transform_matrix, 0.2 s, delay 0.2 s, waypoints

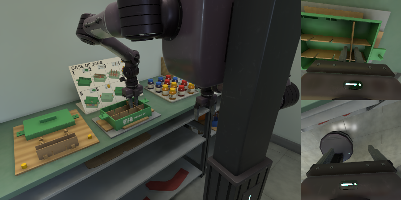R 286 -245 804, 0 0 -100, 0 -100 0, 110. L 509 85 856, 0 0 -100, 18 -98 0, 22. Base. Camera -378 443 1349, 80 -42 -43, -48 -88 -4
right matrix: 1.000 0.000 -0.002 0.286 0.000 -1.000 -0.001 -0.245 -0.002 0.001 -1.000 0.804; gripper: 0.110
left matrix: 0.983 0.182 0.003 0.509 0.182 -0.983 0.002 0.085 0.003 -0.001 -1.000 0.856; gripper: 0.022
base: 0.000 0.000 0.000

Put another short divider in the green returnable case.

right matrix: 1.000 0.000 -0.001 0.286 0.000 -1.000 -0.001 -0.245 -0.001 0.001 -1.000 0.805
left matrix: 0.984 0.176 0.001 0.509 0.176 -0.984 -0.002 0.085 0.001 0.003 -1.000 0.866
